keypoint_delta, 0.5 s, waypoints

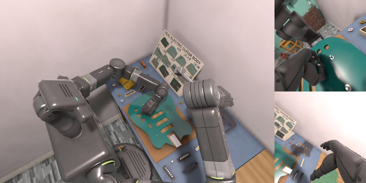R 207 551 281, 0 100 0, 86 0 51, 96, tips 15 -12 123, 21 106 124, 4 106 125, -13 107 122, -28 104 102. L -15 1020 496, 0 100 0, 84 0 54, 9, tips 18 -30 107, 18 -63 109, 6 -45 62, -10 -43 56, -22 -42 51. Base. Camera 1890, -7 84 54, 100 9 0

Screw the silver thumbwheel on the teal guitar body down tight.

R500500500 L501493500496500514501500486t499505500i499494499m500502508r500502506l500501503 B500500500
